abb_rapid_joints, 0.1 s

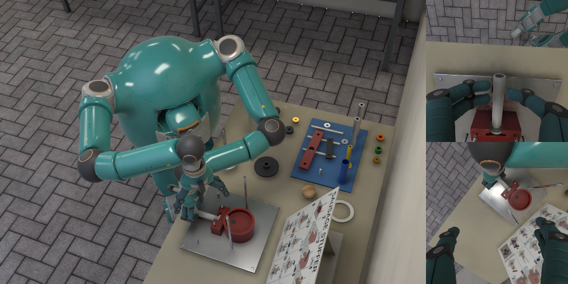R joints 106 41 -58 81 96 -109 -25, 502 -66 303, 0 0 -100, 0 100 0, 126, tips 0 -75 146, 12 74 147, -12 74 147. L joints 88 21 -76 97 -106 88 -131, 370 -66 39, 2 1 -100, -70 71 -1, 23, tips 0 22 130, 12 -18 130, -12 -17 130. Torso joints 464. Base. Camera 1247 -220 1463, -61 18 -77, 38 92 -10
T_ROB_R: MoveAbsJ [106.0,40.7,-57.5,80.6,95.9,-109.1,-25.2], vmax, fine, tool0;
T_ROB_R: g_MoveTo 126.1;
T_ROB_R: Set_thumb [0.0,-74.9,145.6];
T_ROB_R: Set_index [11.5,73.6,146.7];
T_ROB_R: Set_middle [-11.5,73.6,146.7];
T_ROB_L: MoveAbsJ [88.0,20.6,-76.4,97.5,-105.6,88.2,-131.0], vmax, fine, tool0;
T_ROB_L: g_MoveTo 22.7;
T_ROB_L: Set_thumb [0.0,22.2,129.7];
T_ROB_L: Set_index [11.5,-17.6,130.3];
T_ROB_L: Set_middle [-11.5,-17.5,130.2];
Set_torso [464.3];
Set_base [0.0,0.0,0.0];

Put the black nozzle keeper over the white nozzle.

T_ROB_L: MoveAbsJ [90.3,21.4,-74.4,98.8,-102.9,90.3,-130.4], vmax, fine, tool0;
T_ROB_L: g_MoveTo 26.8;
T_ROB_L: Set_thumb [0.0,22.7,129.8];
T_ROB_L: Set_index [11.5,-20.9,130.3];
T_ROB_L: Set_middle [-11.5,-20.8,130.2];
Set_base [-0.2,0.0,0.0];
